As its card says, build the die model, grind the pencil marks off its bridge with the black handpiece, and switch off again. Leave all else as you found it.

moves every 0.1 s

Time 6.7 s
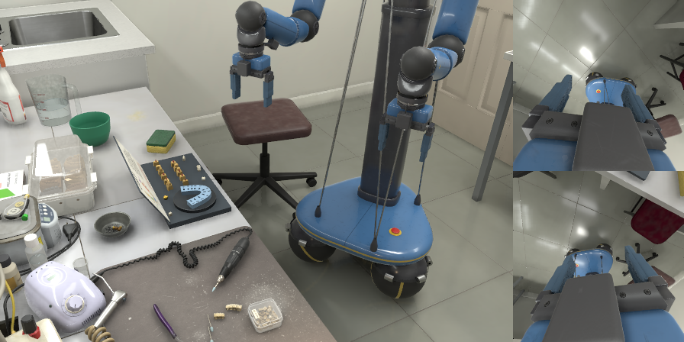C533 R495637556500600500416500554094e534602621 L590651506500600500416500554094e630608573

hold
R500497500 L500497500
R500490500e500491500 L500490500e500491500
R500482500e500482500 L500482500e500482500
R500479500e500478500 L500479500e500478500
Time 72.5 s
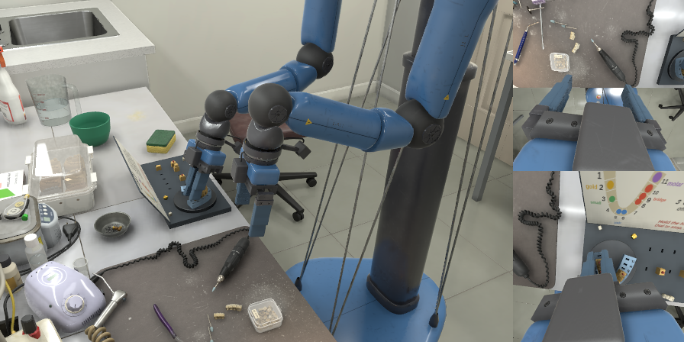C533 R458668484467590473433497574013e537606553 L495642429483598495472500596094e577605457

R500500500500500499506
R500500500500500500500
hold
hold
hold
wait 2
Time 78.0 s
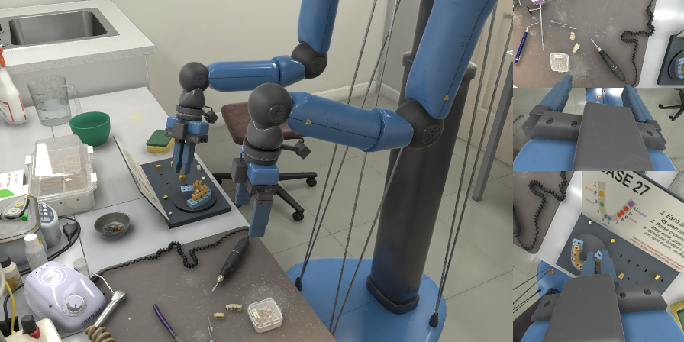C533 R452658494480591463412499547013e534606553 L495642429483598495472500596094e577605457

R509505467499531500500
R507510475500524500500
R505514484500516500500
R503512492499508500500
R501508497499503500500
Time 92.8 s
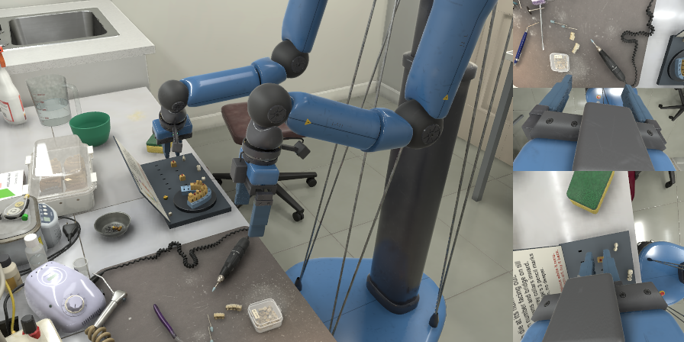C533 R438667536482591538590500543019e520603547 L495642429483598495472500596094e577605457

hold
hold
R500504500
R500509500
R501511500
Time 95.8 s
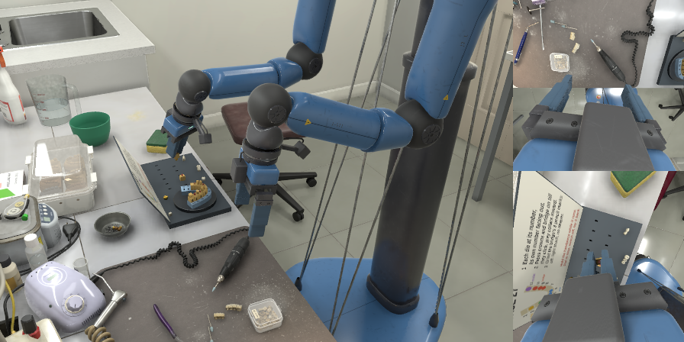C533 R444658519464590523554500584013e530605550 L495642429483598495472500596094e577605457

R514500458500460500500
R514501459500461500500
R513503463500465499500
R511506468500470499500
R508511477499479500500
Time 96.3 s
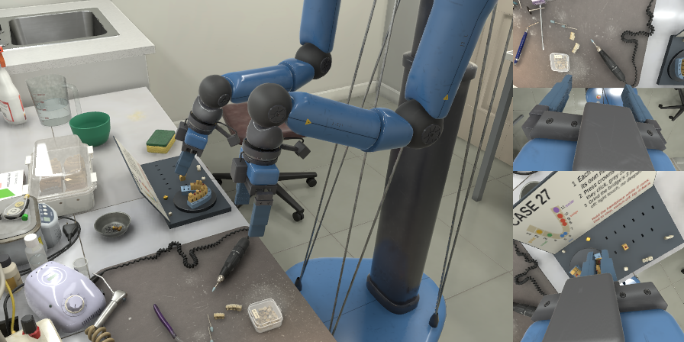C533 R450659500458591499495499600013e536606552 L495642429483598495472500596094e577605457

R505515487499487500500
R503512494500493500500
R501507498
hold
hold
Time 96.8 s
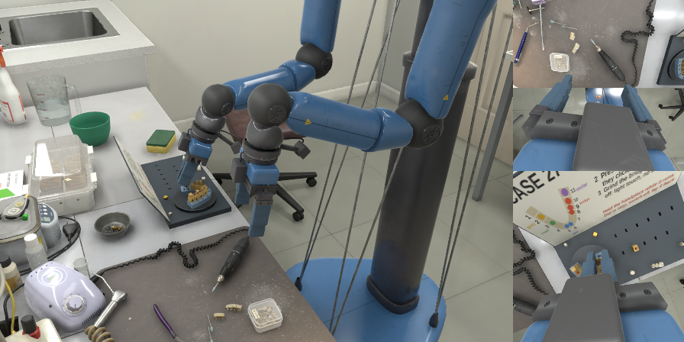C533 R452664496458591493483499599013e536606553 L495642429483598495472500596094e577605457

hold
hold
R501500500500499500500
R501501500
R502502500501499500500
R502502500501499500500
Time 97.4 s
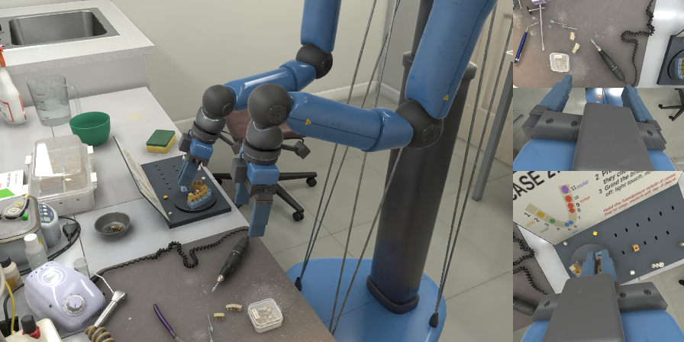C533 R452665496458591494482498598013e537606553 L495642429483598495472500596094e577605457

R501502500501499500500
R501504500500499500490
R500505500
R500506501500500500500
R500506501
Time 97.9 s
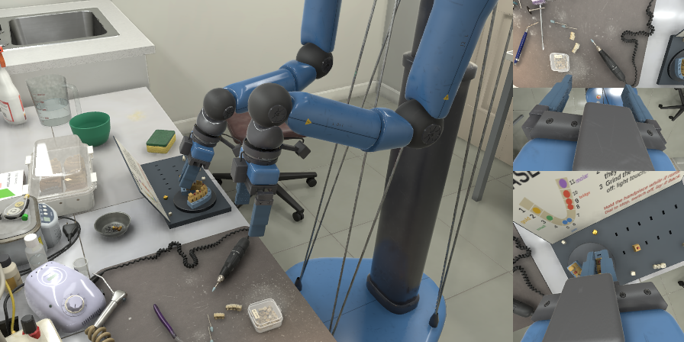C533 R452667496458591493481498598013e537606553 L495642429483598495472500596094e577605457

R501507501
R501507501
R501508502
hold
hold
R501509502
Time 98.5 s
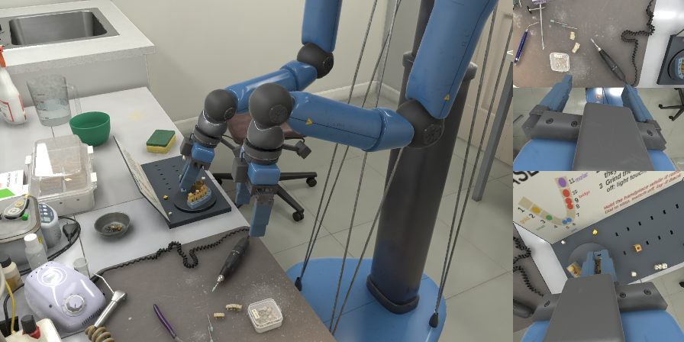C533 R452667496457590493481499598013e537606553 L495642429483598495472500596094e577605457

hold
hold
R501504501
R501501500501500499510
R500500500501500499506
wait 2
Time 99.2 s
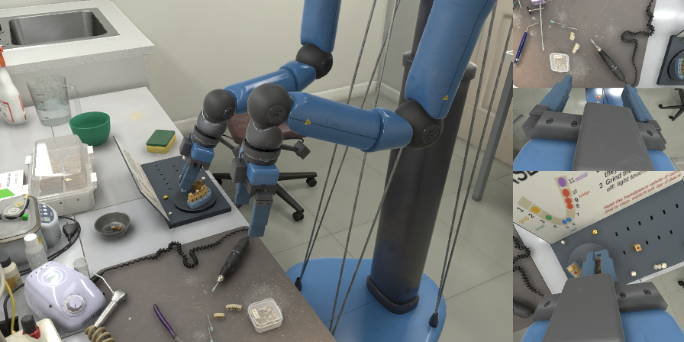C533 R452668496458591494481498598017e537606553 L495642429483598495472500596094e577605457

hold
hold
hold
hold
R501495500
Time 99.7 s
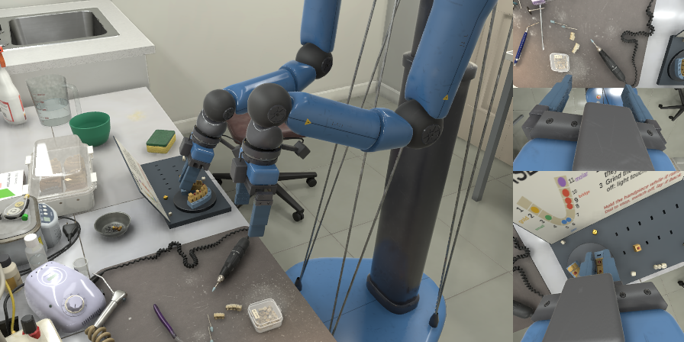C533 R452668496458591494481498598019e537606553 L495642429483598495472500596094e577605457

R501490500500501500500
R499487502500504500500
R498486506500509500500
R496490512500520500500
R494495518500530500500
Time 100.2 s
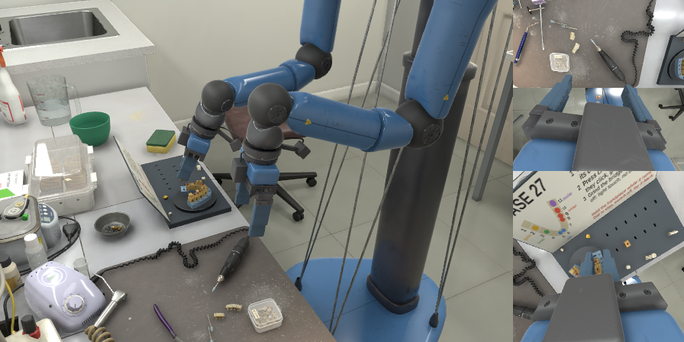C533 R451661500458591503503498600019e536606552 L495642429483598495472500596094e577605457

R493498522499537500500
R493499525499541501500
R493499525500542501500
R495500524500541500500
R496502521500537500500
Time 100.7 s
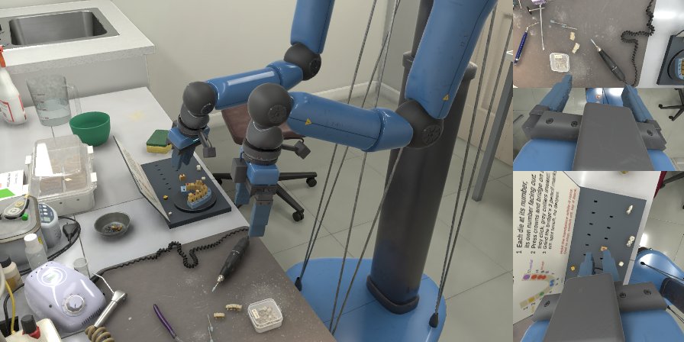C533 R448661513471591530572500570019e528605546 L495642429483598495472500596094e577605457

R496504518500532501500
R497509513500523501500
R499513507500515500500
R500512504500508500500
R500507501
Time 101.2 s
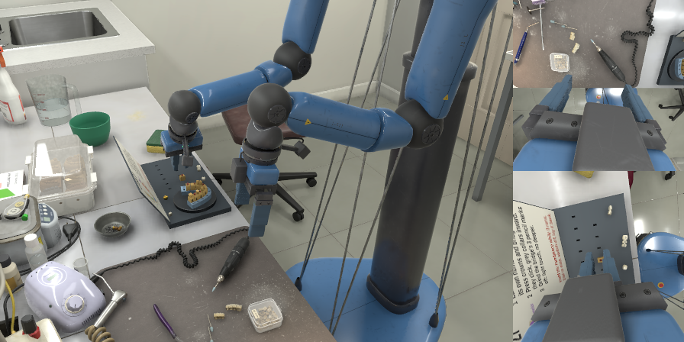C533 R447666518482590538590500543019e522603543 L495642429483598495472500596094e577605457

R501503500
hold
R500500500
hold
R500501500
R500504500
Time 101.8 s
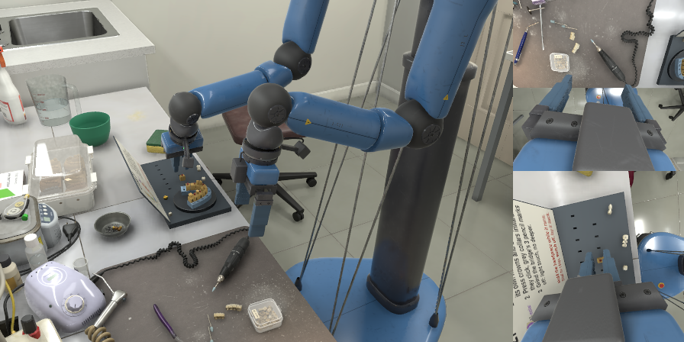C533 R447668518481590538590500543019e522603543 L495642429483598495472500596094e577605457

R500508500
R501510500
R501512500
R500509499
R500505499
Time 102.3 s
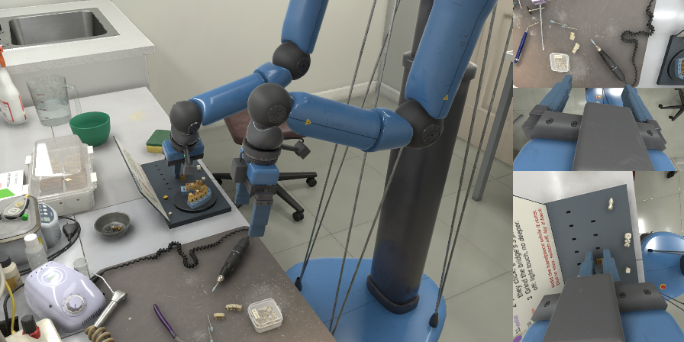C533 R447673518481590538590500543019e521602542 L495642429483598495472500596094e577605457

R500502500
hold
hold
R500499500500500500491
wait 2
R500500500
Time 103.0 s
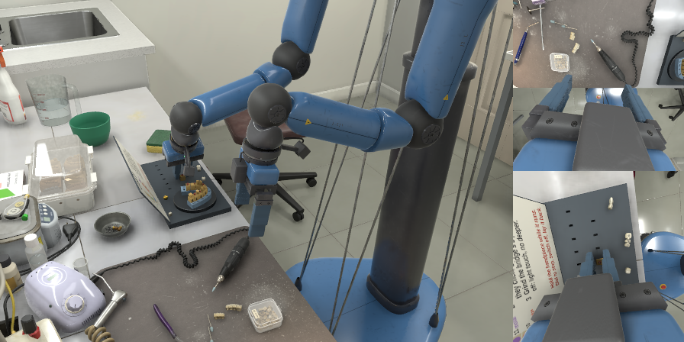C533 R447673518481590538590500543018e521602542 L495642429483598495472500596094e577605457

hold
R500500500500500500495
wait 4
R500494500
R500487500
R500480500
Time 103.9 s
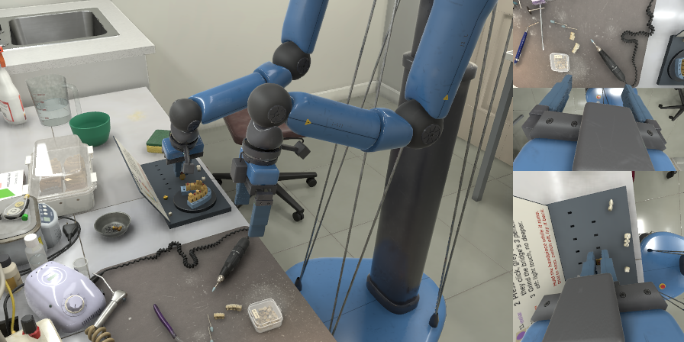C533 R447670518481591538590500543013e521603542 L495642429483598495472500596094e577605457

R501477500500499500500
R501476498500494500500
R500478493500488500500
R500484487500477500500
R501491481501467500500
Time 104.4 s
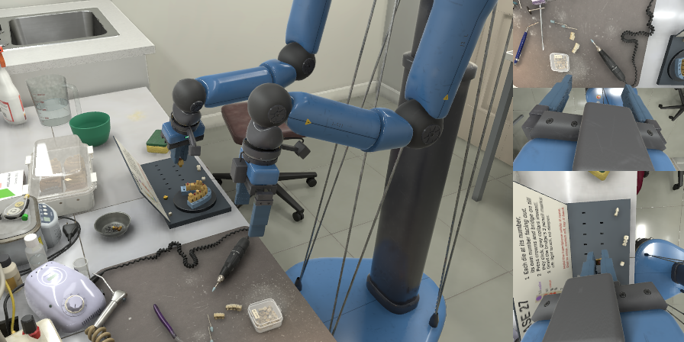C533 R447659515474591533579500561013e525604544 L495642429483598495472500596094e577605457

R501496478500462500500
R501499476500459500500
R502500476500458500500
R503501476500460500500
R503503479500464500500
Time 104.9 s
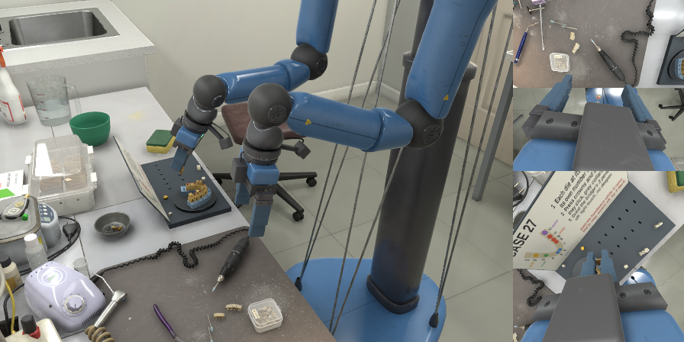C533 R448658503459590510522500597013e533606550 L495642429483598495472500596094e577605457

R502506482500470500500
R502510487500478500500
R502514492500486500500
R501512496500493500500
R500508499
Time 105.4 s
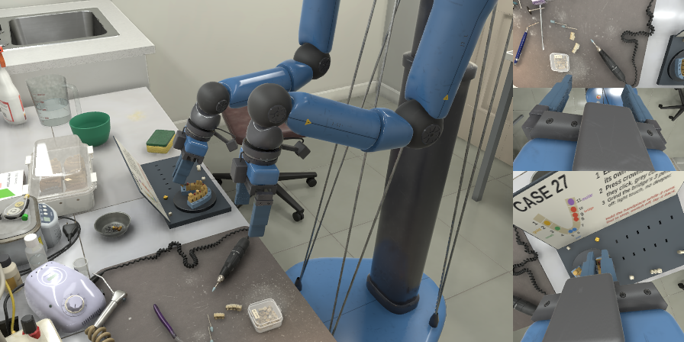C533 R449663495458590492479499598013e535606552 L495642429483598495472500596094e577605457

hold
hold
hold
hold
R501501500499499500500
hold
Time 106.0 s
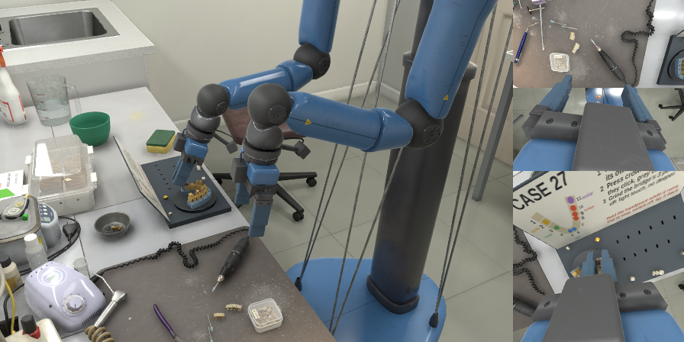C533 R449664495458590491478500598013e535606552 L495642429483598495472500596094e577605457

R502501501500499500500
R502502501
R501503500500499499500
R500504500
R500504500500500500500
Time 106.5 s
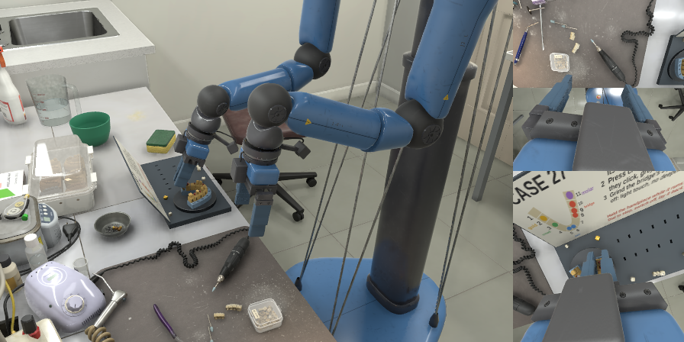C533 R449666495459591490476500597013e535606552 L495642429483598495472500596094e577605457

R500506500
R501507500
R501507501
R501507501
R501508502
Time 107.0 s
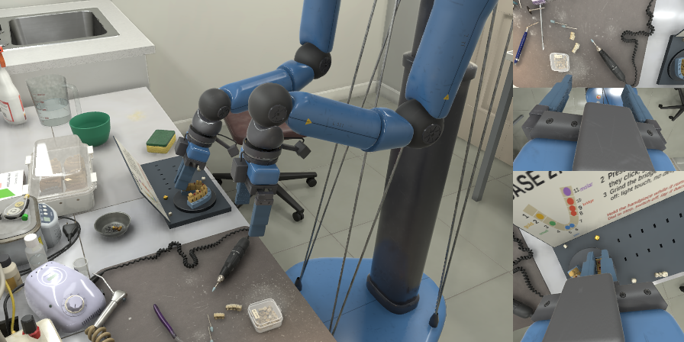C533 R450667496458590490476500597013e535606552 L495642429483598495472500596094e577605457

hold
hold
hold
R501504501
R501501500500500499510
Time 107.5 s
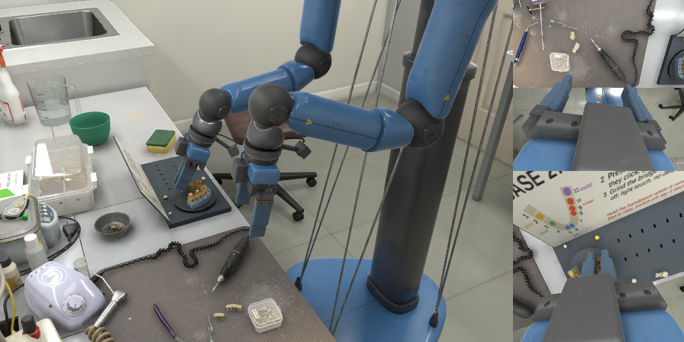C533 R450667496458590490476500597013e535606552 L495642429483598495472500596094e577605457

R500500500500500499506
hold
hold
hold
hold
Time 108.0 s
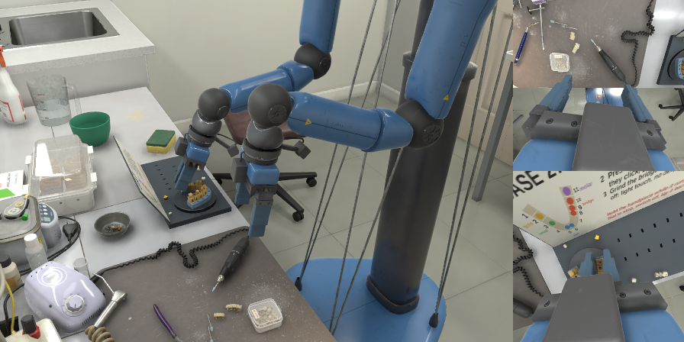C533 R450668496459590490476500597019e535606552 L495642429483598495472500596094e577605457

hold
hold
R501495500
R501490500
R500487503501503499500
R500486507501509498500
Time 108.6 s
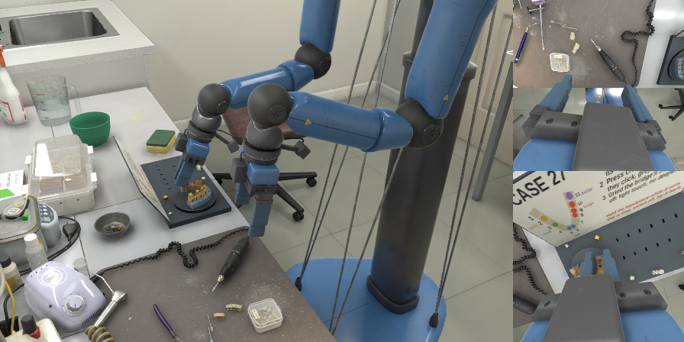C533 R450665496459591490477500597019e535606552 L495642429483598495472500596094e577605457

R501490516500519495500
R503496524500529492500
R504499530499536490500
R505501534498541488500
R506501536496543488500
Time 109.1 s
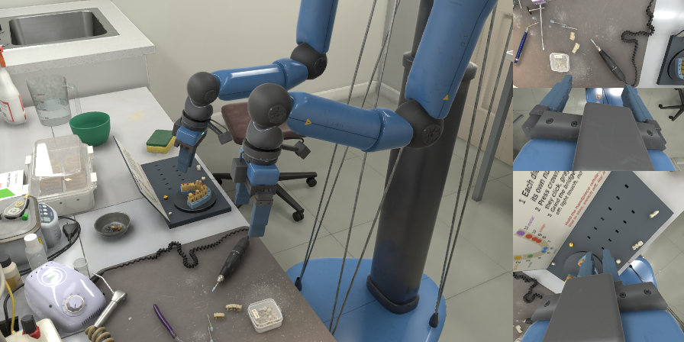C533 R451662510475596508535501594019e532606550 L495642429483598495472500596094e577605457

R508501535494542489500
R508501534493541491500
R508502532493540493500
R507505527493534495500
R506509521493527496500
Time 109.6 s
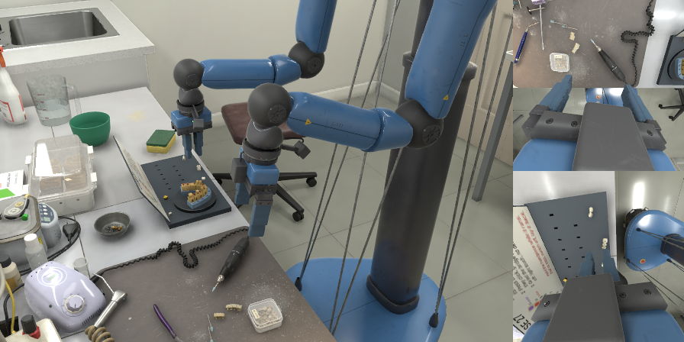C533 R455663528497600505590500544019e532606554 L495642429483598495472500596094e577605457

R505514514495519498500
R503516508497511499500
R501513504499505500500
R501508502500502500500
hold
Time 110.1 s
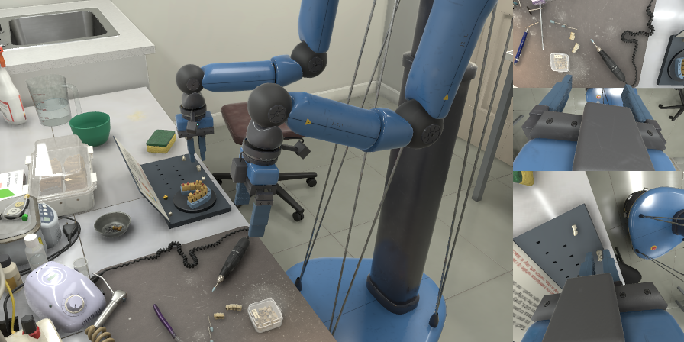C533 R457670532500600500597500525019e533606555 L495642429483598495472500596094e577605457

R500501500
hold
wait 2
R500502500
R500504500
R500507500
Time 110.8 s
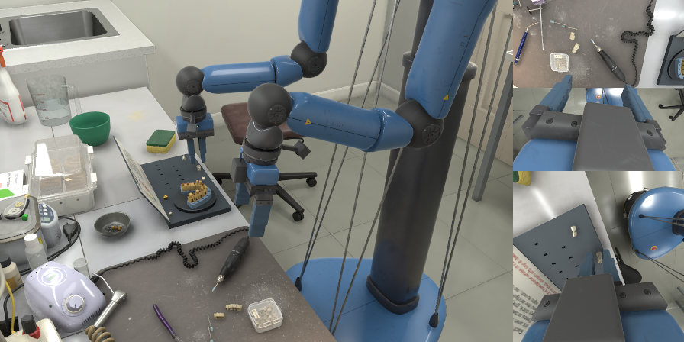C533 R457671532500600500597500525019e533606555 L495642429483598495472500596094e577605457

R500508500
R500508500
R500507500
R500505500
R500503500
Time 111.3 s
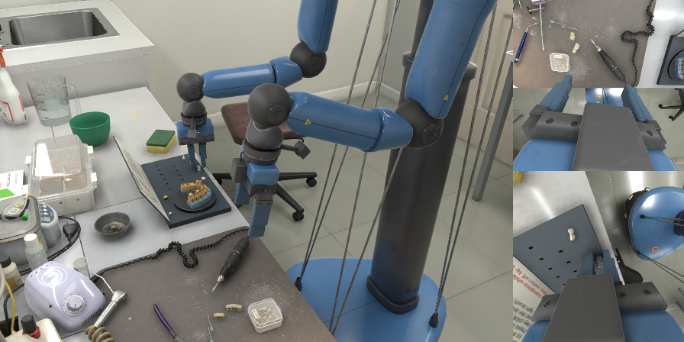C533 R457675532500600500597500525019e533606555 L495642429483598495472500596094e577605457

hold
hold
R500499500500500500481
hold
hold
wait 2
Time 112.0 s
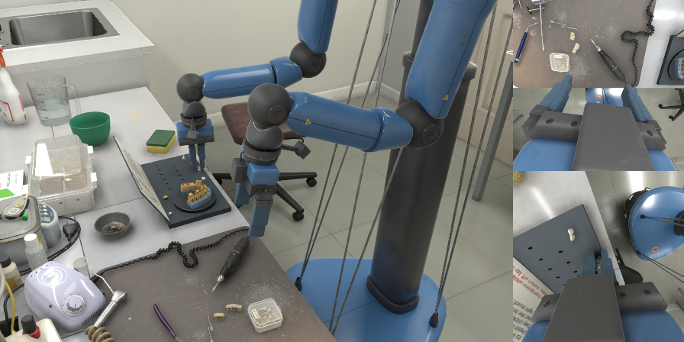C533 R457675532500600500597500525012e533606555 L495642429483598495472500596094e577605457

hold
hold
hold
R500494500
R501488500
R501482500
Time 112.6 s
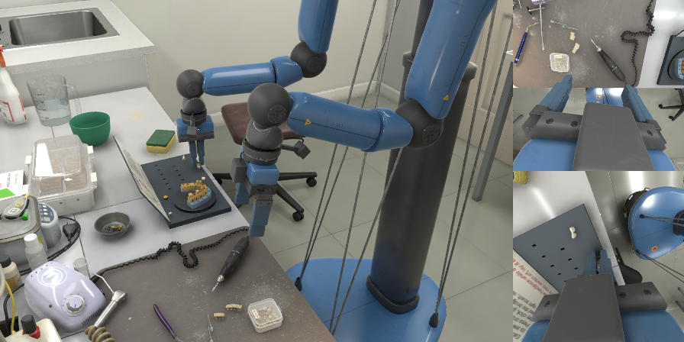C533 R457672532500600500597500525009e533606555 L495642429483598495472500596094e577605457

R500478499500499500500
R499478495500493500500
R498481488500485500500
R497487479500474500500
R496493471500464499500
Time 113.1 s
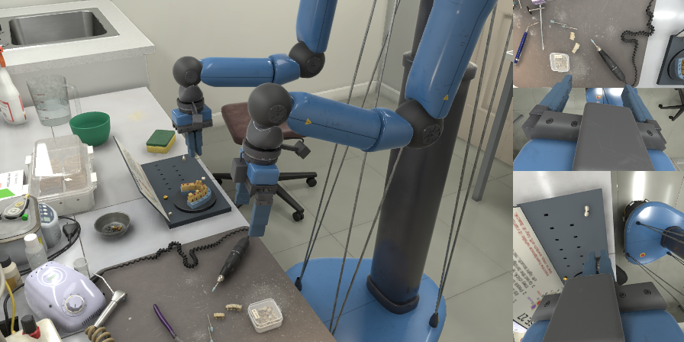C533 R456662525500600500585500553009e532606554 L495642429483598495472500596094e577605457

R495497466500459499500
R496498464500456500500
R497499463499455500500
R497500463499456500500
R498500467500461500500
